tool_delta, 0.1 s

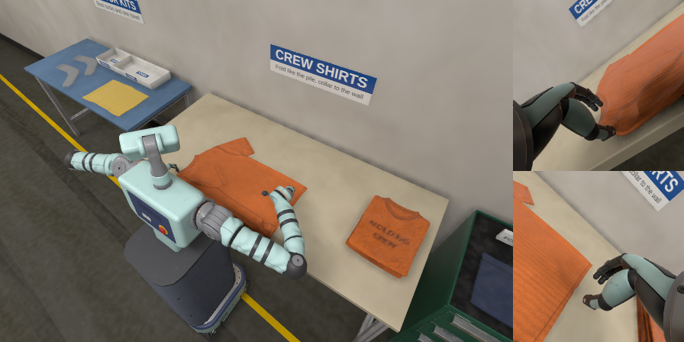R 104 1155 783, -5 99 12, 59 -7 80, 32, tips 13 17 104, 18 61 105, 3 61 105. L -498 1265 1030, 35 92 18, -50 34 -80, 41, tips 13 -13 105, 18 -66 105, 4 -66 105. Base. Camera 1317, -2 77 64, 100 3 0

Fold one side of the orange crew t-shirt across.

R500500500500500500499t500500500i500500500 L494488485493499500501t500501500i500500499m499500500 B500500500
